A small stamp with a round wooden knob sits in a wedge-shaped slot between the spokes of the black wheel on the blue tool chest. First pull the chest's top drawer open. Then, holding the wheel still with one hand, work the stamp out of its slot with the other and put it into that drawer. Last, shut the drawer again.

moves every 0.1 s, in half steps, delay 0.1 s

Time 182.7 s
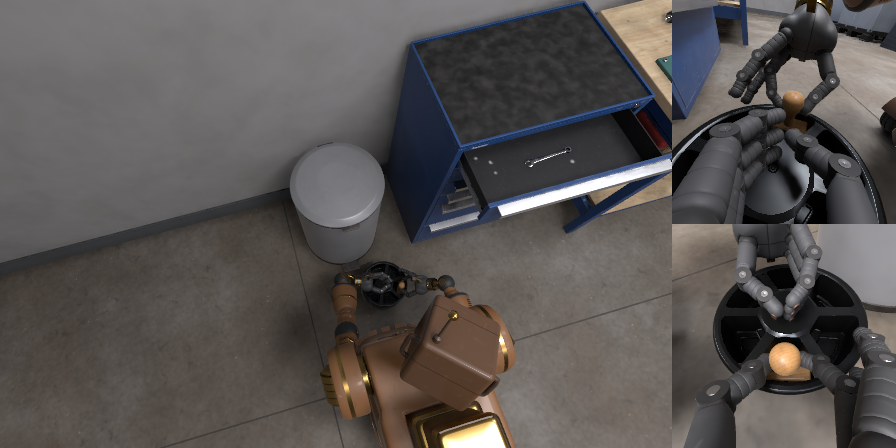C569 R566954341427567510513500599019t500482644i523577646m500519647r477579645e630887257 L548953345595531500502495400000t500510645i523492647m500492646r477493647e498881278

R524490498
R496486500 Lr500492502
R490486502 Lr500493502
Lr500492502
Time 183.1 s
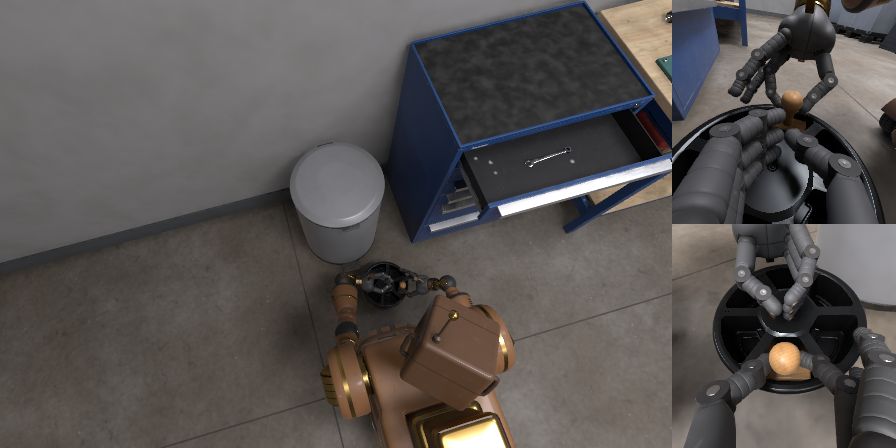C569 R568954341426567510513500599019t500482644i523577646m500519647r477579645e631887257 L549953344595530500501495400000t500510645i523492647m500492646r477492647e499881279

R498490502
hold
R502490502
R516490500
R524490498
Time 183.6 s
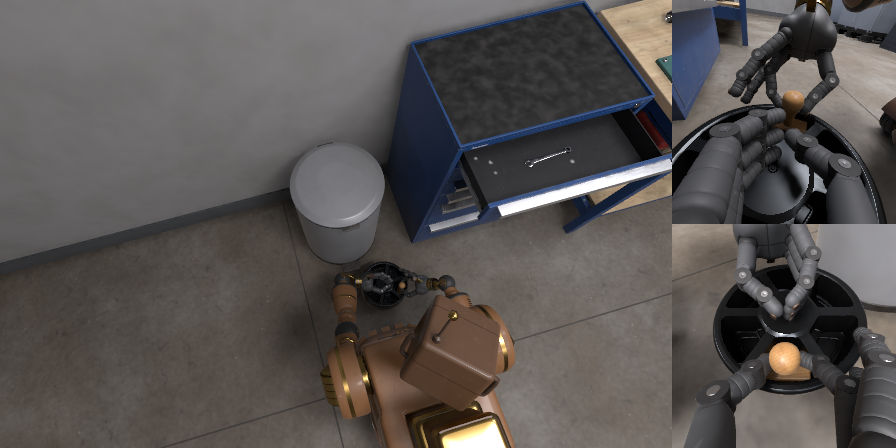C569 R568954341426567510513500599019t500482645i523577646m500519647r477579645e632887257 L549953344595530500501495400000t500510645i523492647m500492646r477491647e499881279

R494488500
R468486504 Lr500494502
R496486502
R532490498
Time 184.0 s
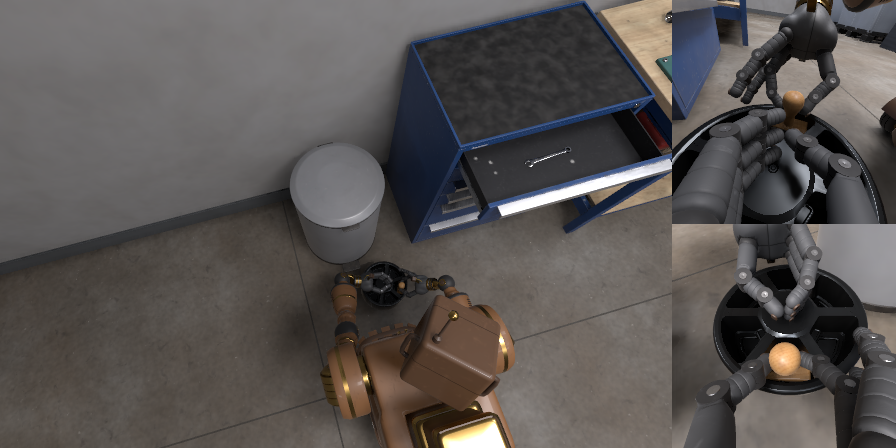C569 R566954341427567510513500599019t500482644i523577646m500519647r477579645e630887257 L548953344595531500502495400000t500510645i523492647m500492646r477492645e498881278

R508490500
R474486504
R496486502
R530490500 Lr500492504
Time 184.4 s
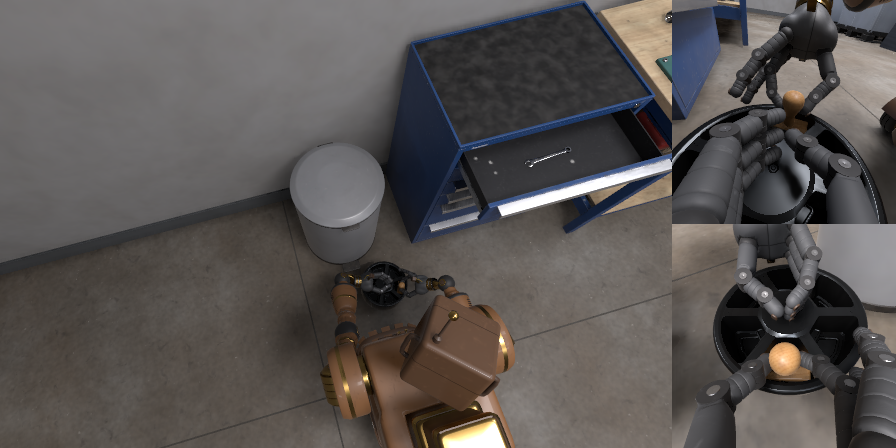C569 R566954341427567510513500599019t500482644i523577646m500519647r477579645e631887257 L548953344595531500502495400000t500510645i523492647m500492646r477493645e498881278

R508490500 Lr500492504
R474486504
R496486502
R530490498
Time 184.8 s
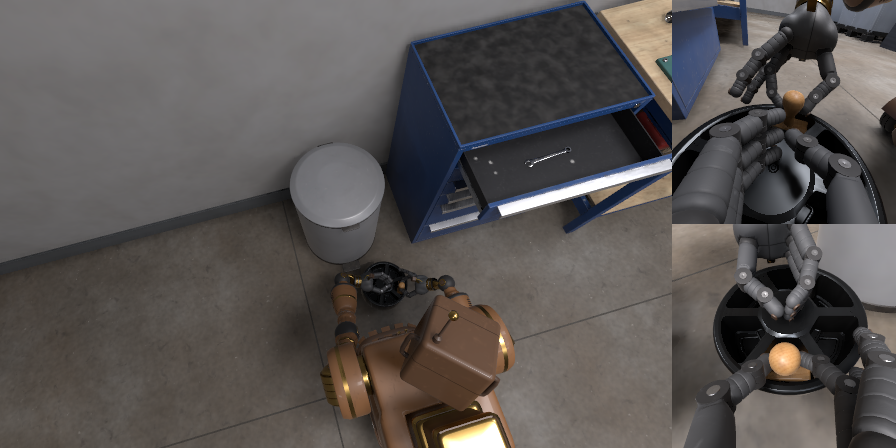C569 R566954341427567510513500599019t500482644i523577646m500519647r477579645e630887257 L548953344595531500502495400000t500510645i523492647m500492646r477493645e498881278

R508490500 Lr500492504
R474486504
R496486502
R530490498
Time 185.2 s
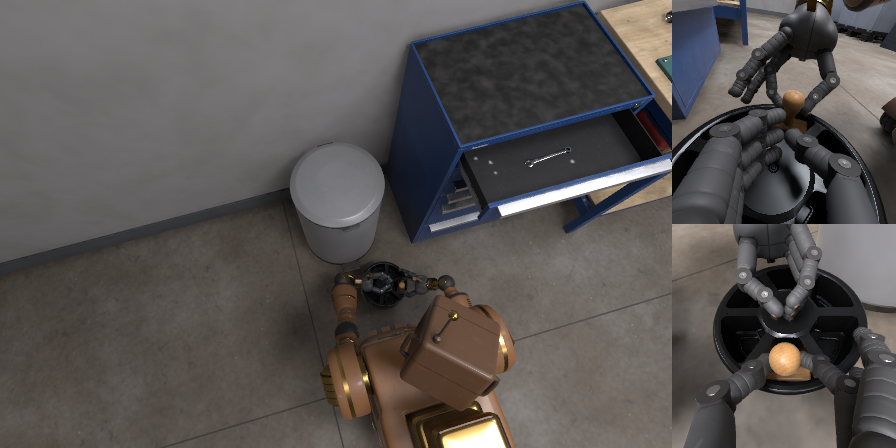C569 R566954341427567510513500599019t500482644i523577646m500519647r477579645e630887257 L548953344595531500502495400000t500510645i523492647m500492646r477493646e498881278

R508490500 Lr500492504
R474486504
R496484502
R530488500 Lr500491504
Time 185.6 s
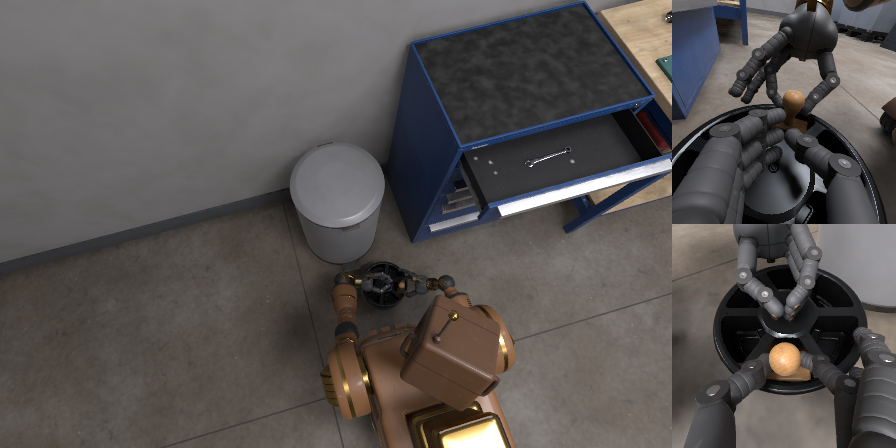C569 R566954341427567510513500599019t500482644i523577646m500519647r477579645e631887257 L548953344595531500502495400000t500510645i523492647m500492646r477493646e498881278

R508490502 Lr500491504
R474486504
R496486502
R530490498
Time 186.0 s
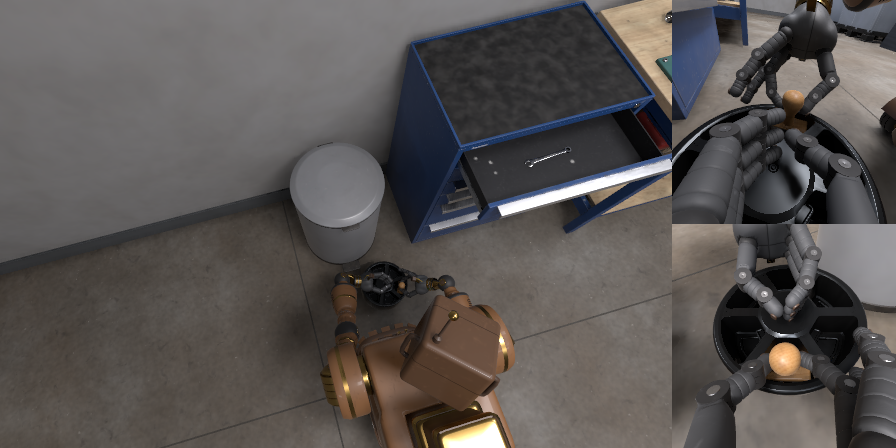C569 R566953341427567510513500599019t500482644i523577646m500519647r477579645e631887257 L548953345595531500502495400000t500510645i523492647m500492646r477493646e498881278

R506490500 Lr500491504
R472486504
R496484502
R532488498
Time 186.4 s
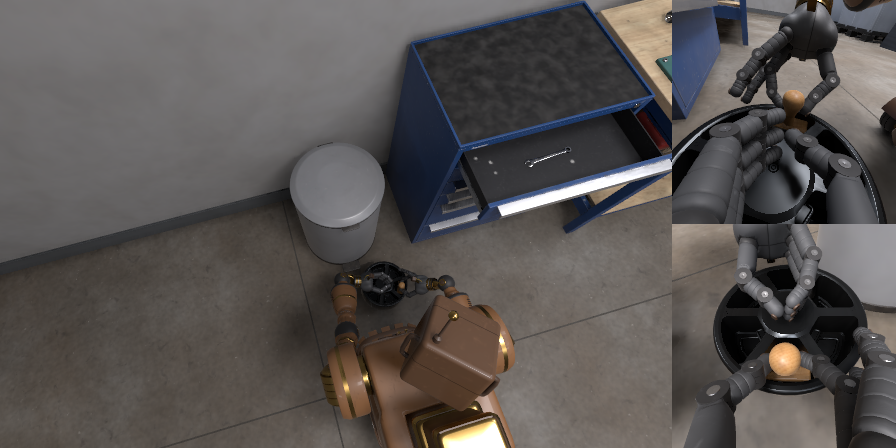C569 R566953341427567510513500599019t500482644i523577646m500519647r477579645e631887257 L548953345595531500502495400000t500510645i523492647m500492646r477493646e498881278

R508490500
R472486504 Lr500491503
R496486502
R530488500
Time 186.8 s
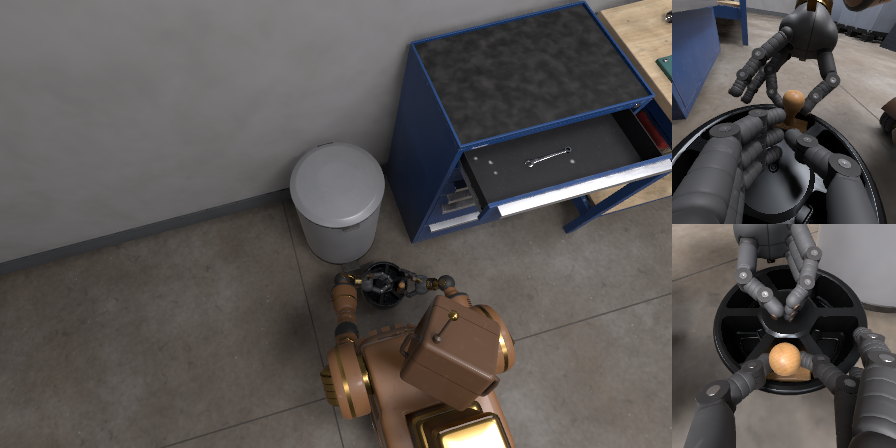C569 R566953341427567510513500599019t500482644i523577646m500519647r477579645e631887257 L548953345595531500502495400000t500510645i523492647m500492646r477493646e498881278

R508490502
R474486504
R496486500
R530490498
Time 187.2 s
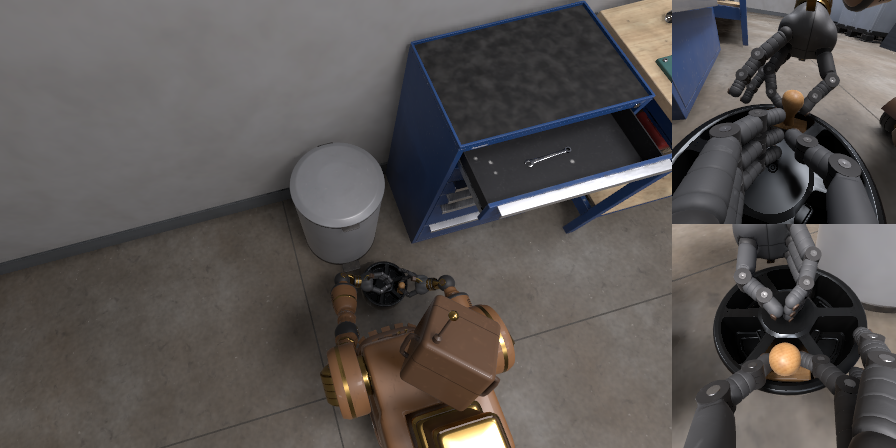C569 R566953341427567510513500599019t500482644i523577646m500519647r477579645e631887257 L548953344595531500502495400000t500510645i523492647m500492646r477493646e498881278

R508490500
R474484504
R496484502 Lr500491503
R530490500
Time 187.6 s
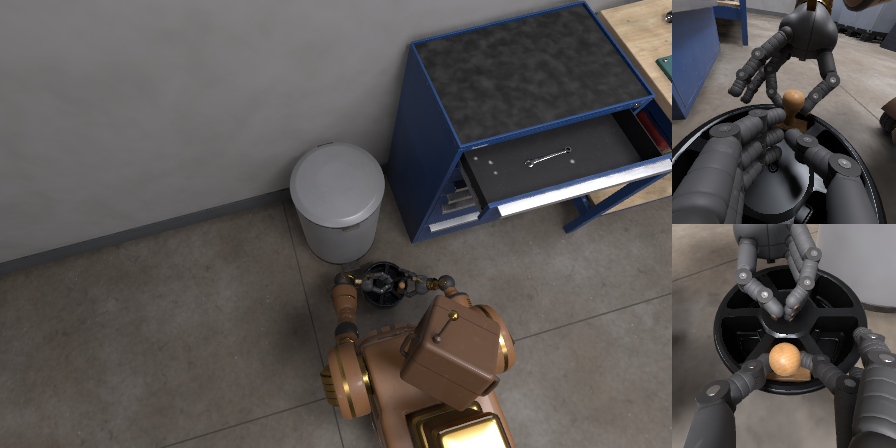C569 R566953341427567510513500599019t500482644i523577646m500519647r477579645e631887257 L548953344595531500502495400000t500510645i523492647m500492646r477493646e498881278

R508490500
R474486504
R498486502
R532488498
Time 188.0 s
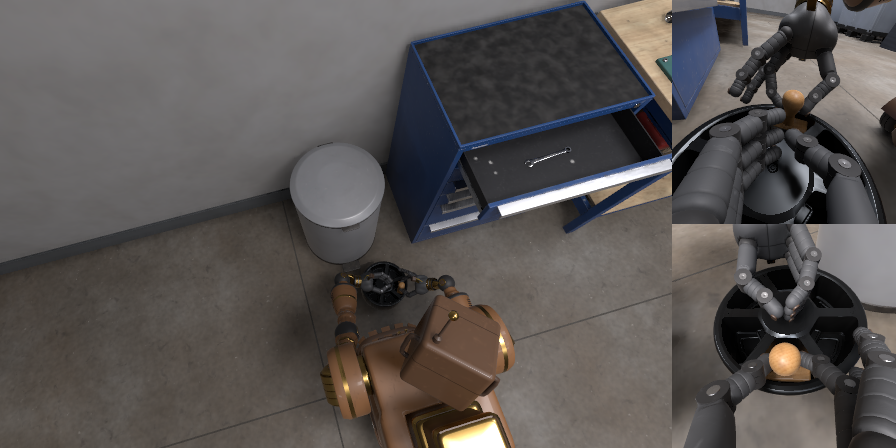C569 R566953341427567510513500599019t500482644i523577646m500519647r477579645e631887257 L548953344595531500502495400000t500510645i523492647m500492646r477492646e498881278

R508490500
R472486504 Lr500492503
R496486500 Lr500492503
R532488498
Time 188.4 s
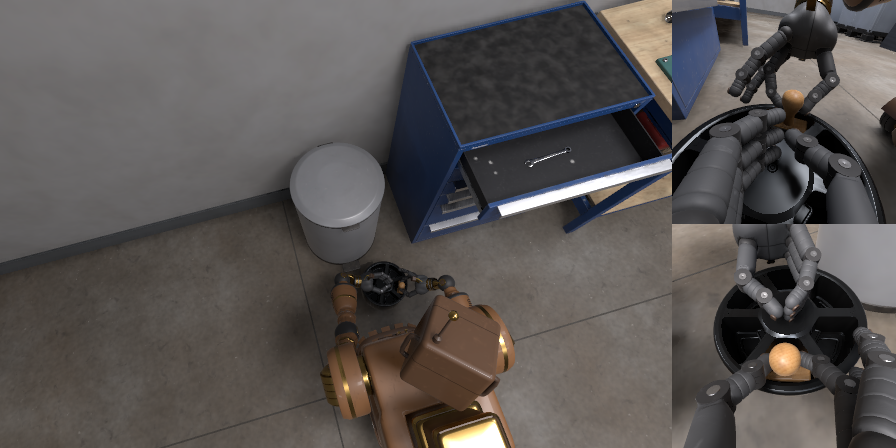C569 R566953341427567510513500599019t500482644i523577646m500519647r477579645e631887257 L548953344595531500502495400000t500510645i523492647m500492646r477492646e498881278

R508490500
R474486504
R496486502
R530490498 Lr500491504
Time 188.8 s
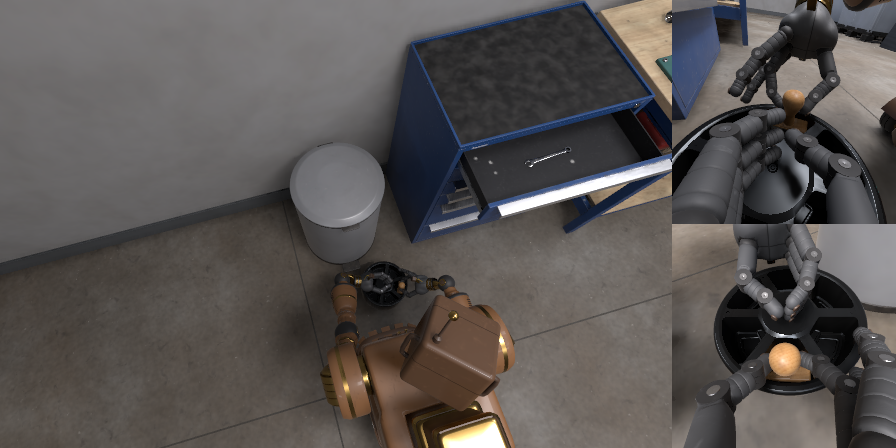C569 R566953341427567510513500599019t500482644i523577646m500519647r477579645e631887257 L548953344595531500502495400000t500510645i523492647m500492646r477492646e498881278

R508490500
R474486504
R498486502
R532488498
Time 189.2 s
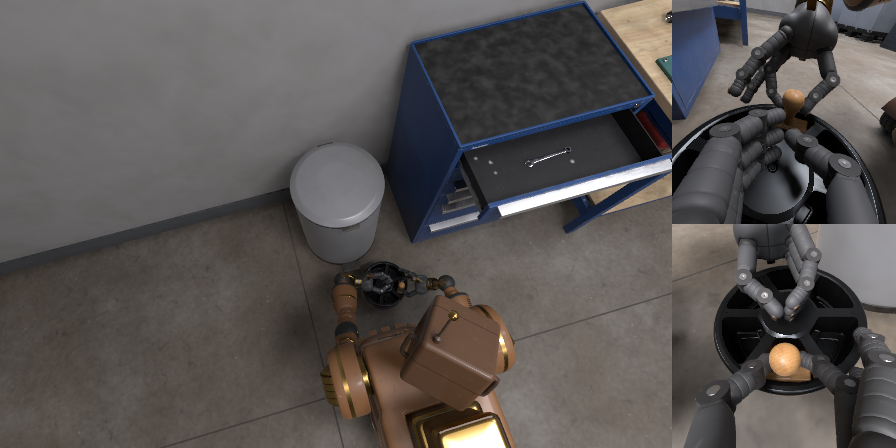C569 R566953341427567510513500599019t500482644i523577646m500519647r477579645e631887257 L548953344595531500502495400000t500510645i523492647m500492646r477492645e498881278

R508488500 Lr500492504
R472486504
R496486502
R530490498
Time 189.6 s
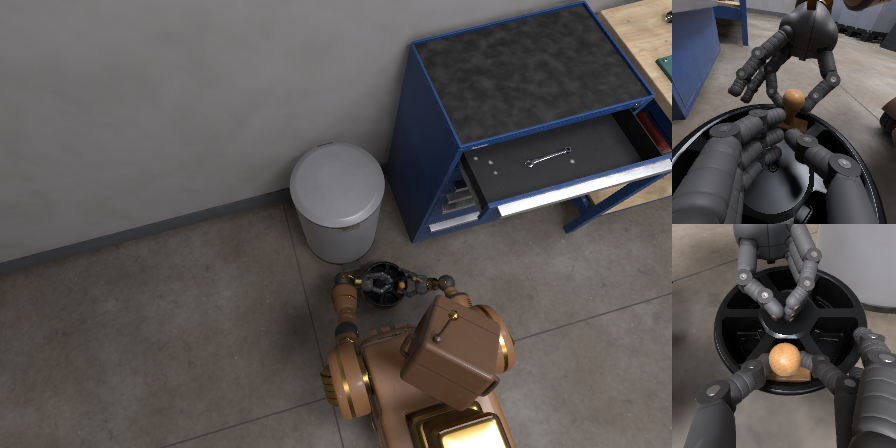C569 R566953341427567510513500599019t500482644i523577646m500519647r477579645e631887257 L548953344595531500502495400000t500510645i523492647m500492646r477493646e498881278

R508488500
R474486504
R498486502
R532490500
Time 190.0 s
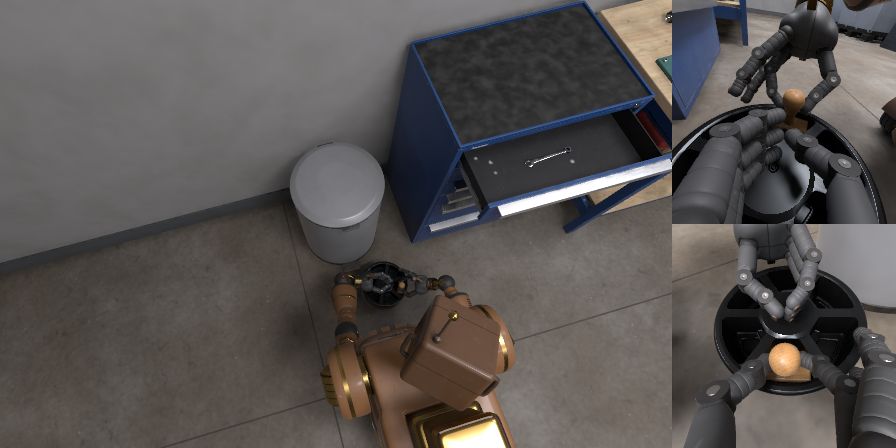C569 R566953341427567510513500599019t500482644i523577646m500519647r477579645e631887257 L548953344595531500502495400000t500510645i523492647m500492646r477493646e498881278

R508490500 Lr500491504
R472484504
R496484502
R534490498
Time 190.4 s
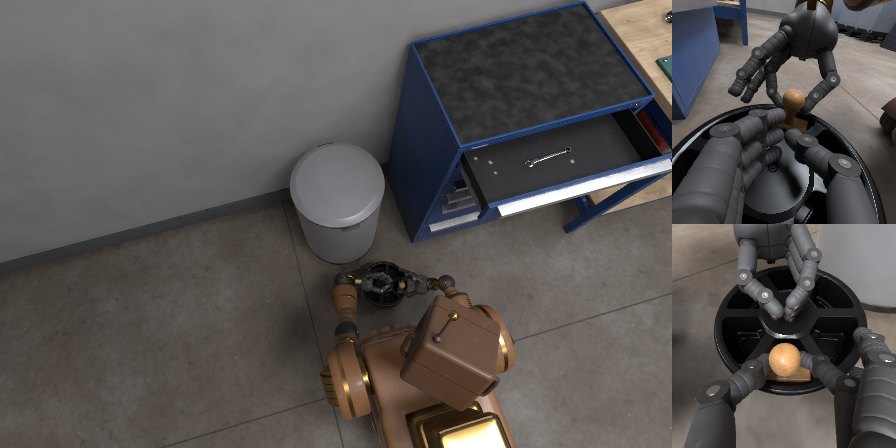C569 R566953341427567510513500599019t500482644i523577646m500519647r477579645e631887257 L548953345595531500502495400000t500510645i523492647m500492646r477493646e498881278

R524490498
R496486500
R490486502
Lr500492503
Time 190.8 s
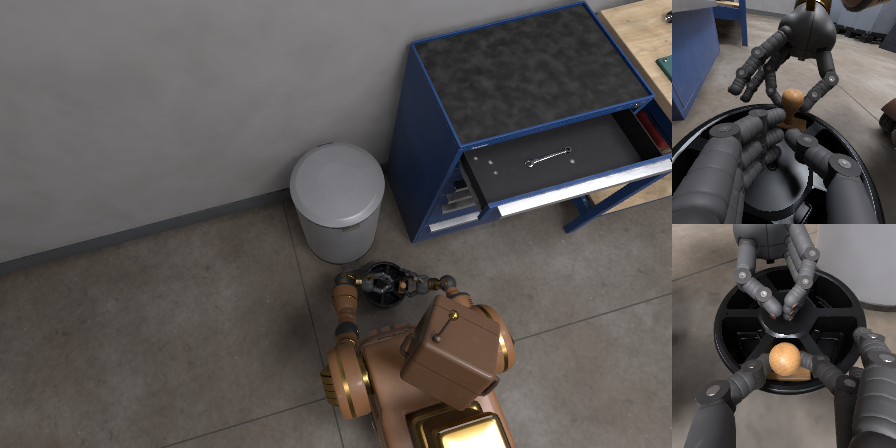C569 R568953341427567510513500599019t500482644i523577646m500519647r477579645e632887257 L549953344595530500501495400000t500510645i523492647m500492646r477492647e499881279

hold
hold
R516488500 Lr500492503
R524488498
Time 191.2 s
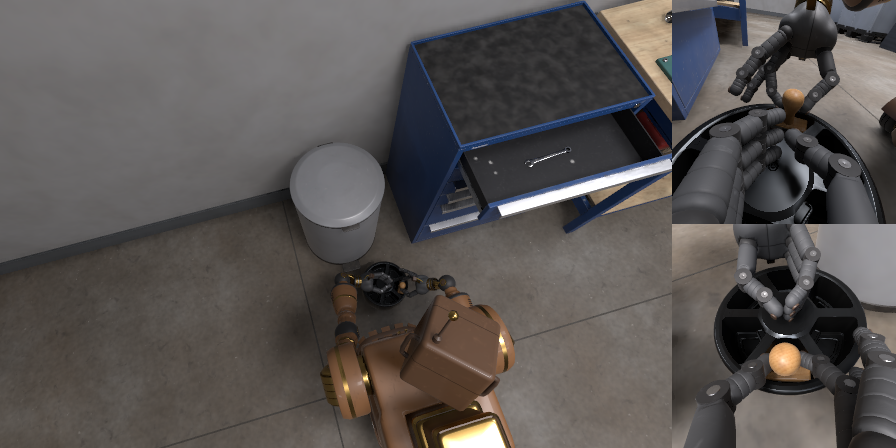C569 R568953341426567510513500599020t500482645i523577646m500519647r477579645e632887257 L549953344595530499501495400000t500510645i523492647m500492646r477491647e499881279

R494488500
R468486504 Lr500493502
R496486502
R530490500
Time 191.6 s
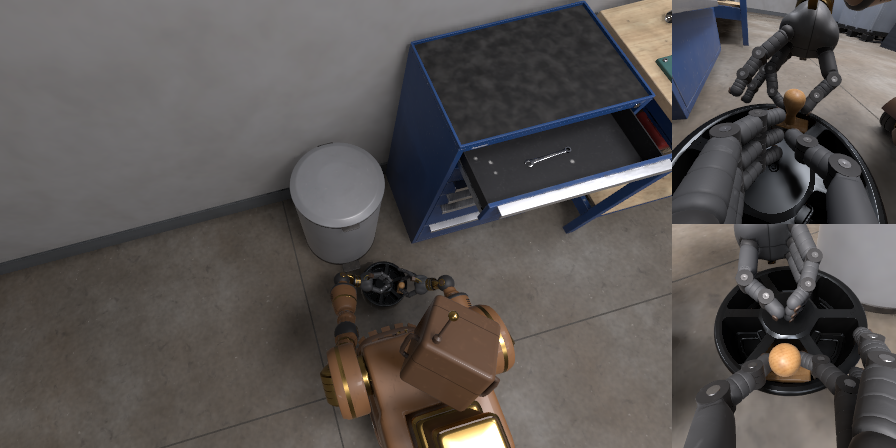C569 R567953341427567510513500599019t500482644i523577646m500519647r477579645e631887257 L548953344595530500501495400000t500510645i523492647m500492646r477492646e498881278

R506490502
R474486504
R498486502
R530490498
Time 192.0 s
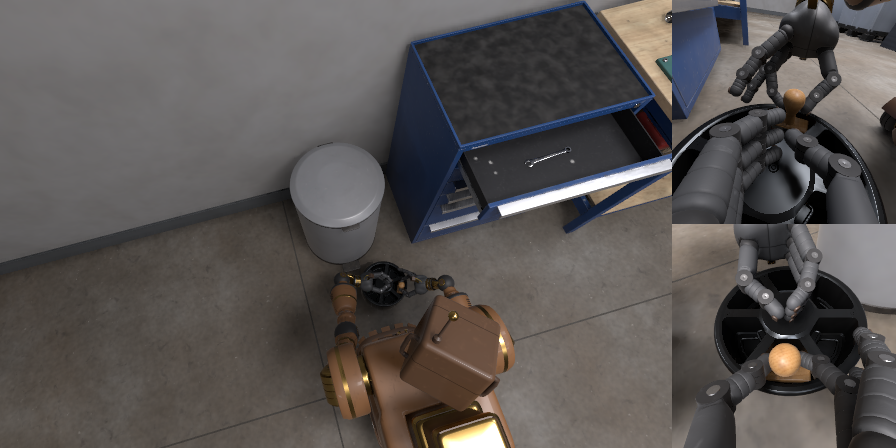C569 R567953341427567510513500599019t500482644i523577646m500519647r477579645e631887257 L548953344595531500501495400000t500510645i523492647m500492646r477492646e498881278

R506488500
R474484504
R498486502
R530490498
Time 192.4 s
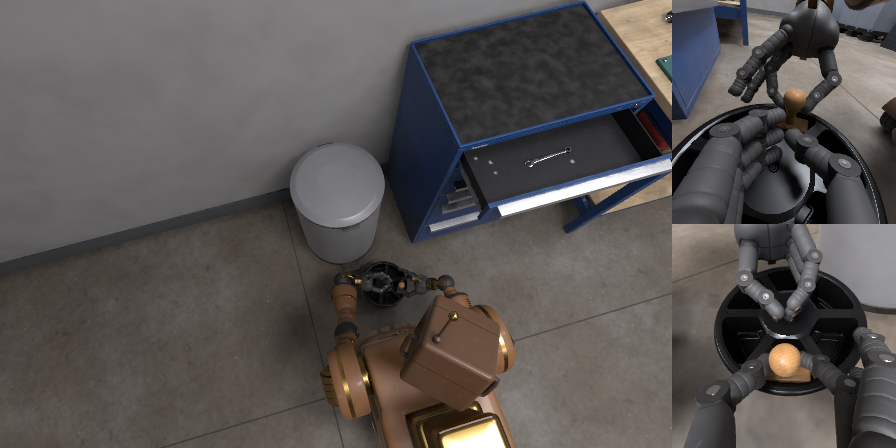C569 R567953341427567510513500599019t500482644i523577646m500519647r477579645e631887257 L548953344595531500501495400000t500510645i523492647m500492646r477492646e498881278

R506490502
R474486504
R498486502
R530490498
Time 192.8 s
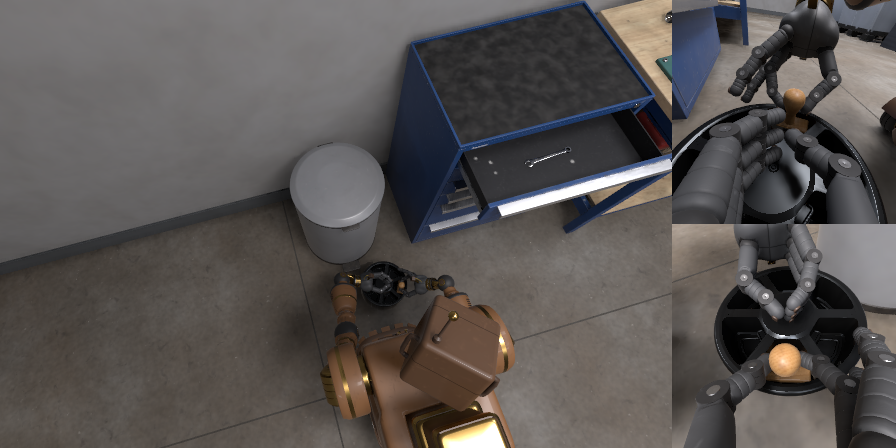C569 R567953341427567510513500599019t500482644i523577646m500519647r477579645e631887257 L548953344595531500501495400000t500510645i523492647m500492646r477492646e498881278

R506490500
R474484504 Lr500493503
R498484502
R530490500
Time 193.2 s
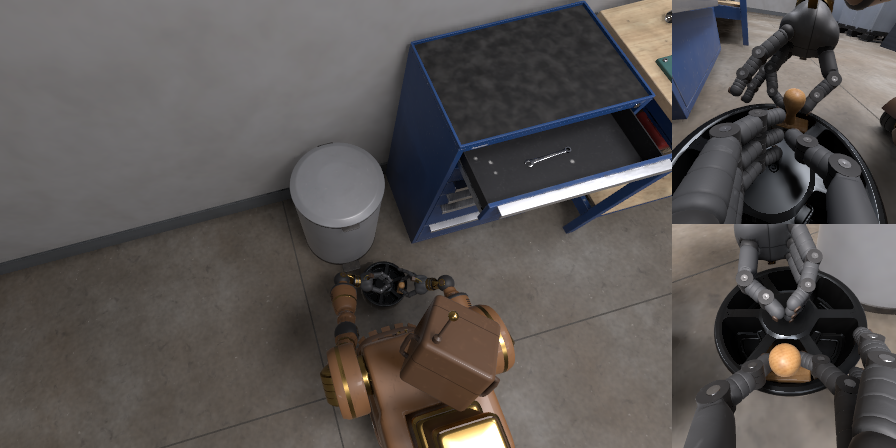C569 R567953341427567510513500599019t500482644i523577646m500519647r477579645e631887257 L548953344595531500501495400000t500510645i523492647m500492646r477492646e498881278

R506490502 Lr500491504
R474486504
R504486500500500500500 L500500500500500500500
hold
